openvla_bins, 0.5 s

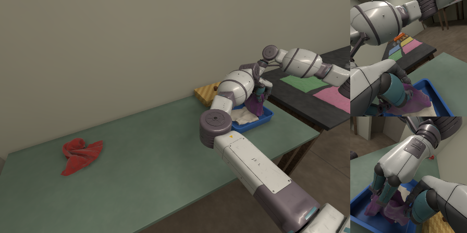R 498 -161 1101, 13 72 68, -90 38 -23, 2, tips 24 48 152, 31 70 154, 6 71 153. L 528 -105 1030, 13 73 67, -89 38 -23, 0, tips 24 -52 150, 31 -71 154, 6 -71 153. Base. Camera 773, -5 -76 -65

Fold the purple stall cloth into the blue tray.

104 153 134 136 141 113 0 128 128 128 128 128 128 128 128 128 103 154 134 136 140 113 0 128 128 128 128 128 128 128 128 128 128 128 128
